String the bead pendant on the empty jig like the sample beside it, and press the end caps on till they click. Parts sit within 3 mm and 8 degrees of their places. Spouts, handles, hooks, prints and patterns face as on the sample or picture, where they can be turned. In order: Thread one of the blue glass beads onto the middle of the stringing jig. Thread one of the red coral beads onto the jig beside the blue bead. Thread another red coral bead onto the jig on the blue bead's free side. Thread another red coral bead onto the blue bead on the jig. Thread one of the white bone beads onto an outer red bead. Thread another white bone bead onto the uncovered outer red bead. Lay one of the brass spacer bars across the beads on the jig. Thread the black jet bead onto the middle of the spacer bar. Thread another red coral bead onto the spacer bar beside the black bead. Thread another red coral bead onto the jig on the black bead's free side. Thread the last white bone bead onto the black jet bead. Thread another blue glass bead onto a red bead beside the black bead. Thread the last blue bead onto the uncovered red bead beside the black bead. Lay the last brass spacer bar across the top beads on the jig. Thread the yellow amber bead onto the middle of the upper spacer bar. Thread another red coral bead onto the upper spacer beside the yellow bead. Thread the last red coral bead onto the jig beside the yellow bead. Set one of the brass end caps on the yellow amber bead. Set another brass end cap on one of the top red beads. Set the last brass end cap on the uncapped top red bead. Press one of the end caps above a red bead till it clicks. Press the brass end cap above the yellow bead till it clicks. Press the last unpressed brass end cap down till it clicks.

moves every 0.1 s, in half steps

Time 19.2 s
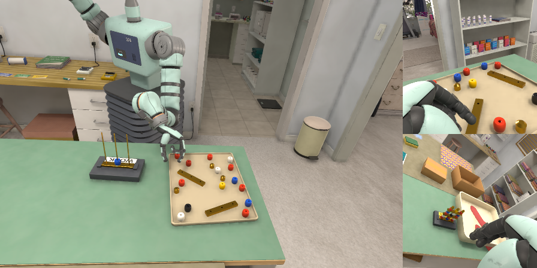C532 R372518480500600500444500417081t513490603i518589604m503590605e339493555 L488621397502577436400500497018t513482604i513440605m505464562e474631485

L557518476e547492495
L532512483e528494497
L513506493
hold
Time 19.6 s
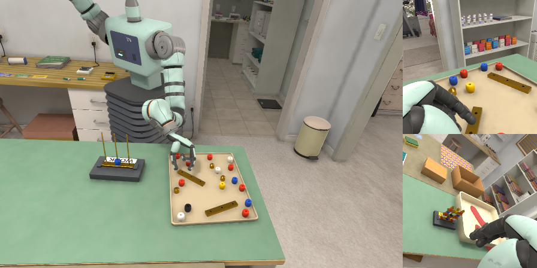C532 R372518480500600500444500417081t513490603i518589604m503590605e339493555 L494625394502577436400500497018t513482604i513440605m505464562e481630484

hold
hold
hold
L502496502
L500498498
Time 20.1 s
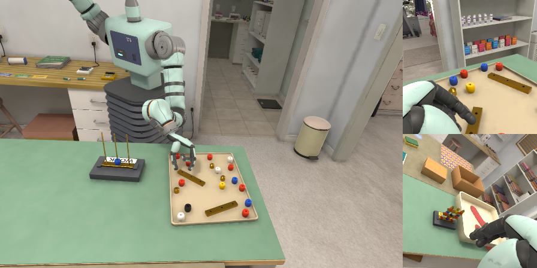C532 R372518480500600500444500417081t513490603i518589604m503590605e339493555 L494625394502577436400500497018t513482604i513440605m505464562e481630484

L499502490
L500510482
L501518474
L501522474
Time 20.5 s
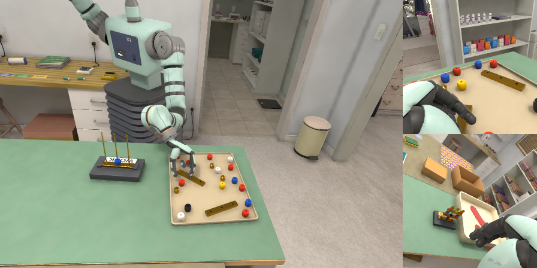C532 R372518480500600500444500417081t513490603i518589604m503590605e339493555 L494628389502577436400500496018t513482604i513440605m505464562e482629482

L500524482498500500500
L499518492t500495500i500503500
L500508498
L500500502t500495500i500503500
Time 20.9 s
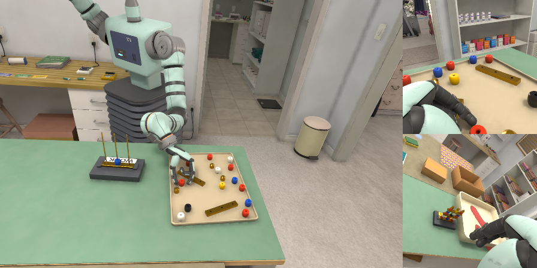C532 R372518480500600500444500417081t513490603i518589604m503590605e339493555 L495632386502576436400500496013t513478604i513442605m505464562e483628482

Lt500496500i500503500
Lt500496500i500503500
hold
Lt500497500i500503500
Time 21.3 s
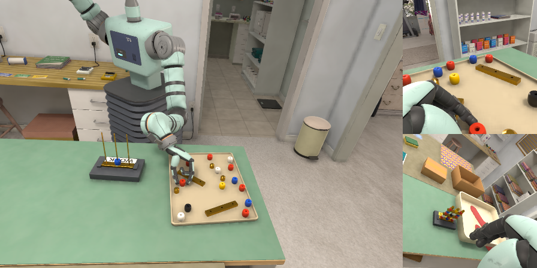C532 R372518480500600500444500417081t513490603i518589604m503590605e339493555 L494632386502576436400500496009t513475604i513444605m505464562e483628482

Lt499500500i499500500
L500494504t500496499i500504499m500500499
L500484502t501494498i501506498m500500497
L500470502e499494488
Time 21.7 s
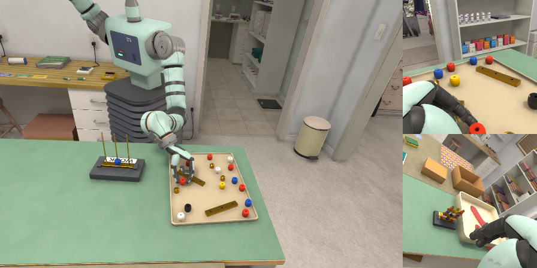C532 R372518480500600500444500417081t513490603i518589604m503590605e339493555 L495631386502577436400500496007t513474604i513445605m505464561e482628481

L495458508t501493498i501506499m500500497e493494487
L488450519500498500500m500500497e481498490
L471446529500496500500t500494499e463500492
L448440539500494500500m500500497e439502492
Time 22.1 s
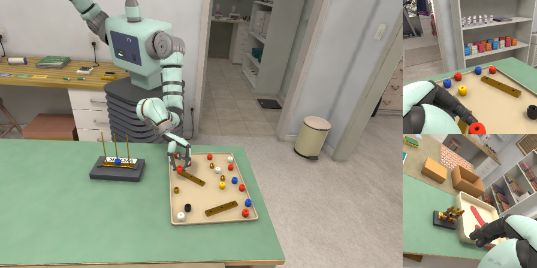C532 R373518480500600500444500417081t513490603i518589604m503590605e339493555 L490620391503576436400500495006t513473604i513445605m505464557e478628480

L431438543500492500500e423498490
L421444542500490500500e414494491
L416448540500488500500t501494498i501507498m500500498e408488493
L412450535500488498500e406482492
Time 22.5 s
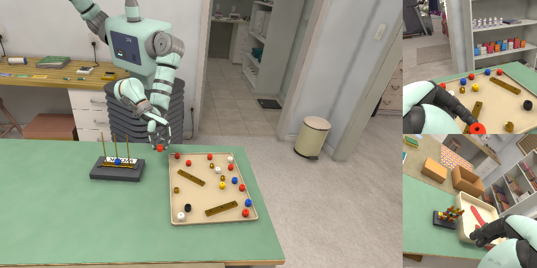C532 R372518480500600500444500417081t513490603i518589604m503590605e339493555 L473609400508576436401499487006t513473604i513445605m506464555e460627478

L410452533500488498500e406474494
L408454531500486500500e405468500
L407456527500488500500m500499499e401460506
L403458522500490500500e411458505
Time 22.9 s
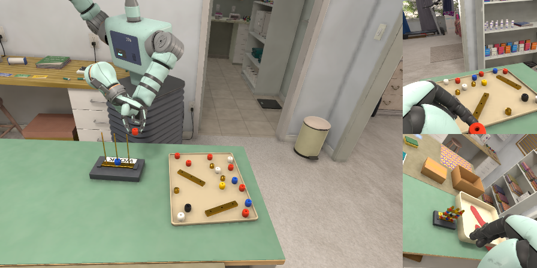C532 R372518480500600500444500417081t513490603i518589604m503590605e339493555 L453599405514576437402500478007t513473604i513446605m506463554e439620478

L404462514500490500500e430456497
L405466502500492500500e445454488
L420474494500494500500e459456486
L447484487e473466485
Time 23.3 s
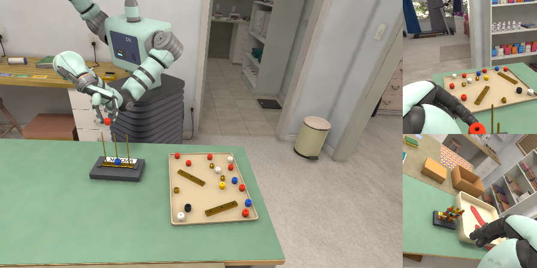C532 R372518480500600500444500417081t513490603i518589604m503590605e339493555 L434593405518576438404501472007t513473604i513446605m506463553e426611477

L471492487
L490496495500500502500
hold
hold
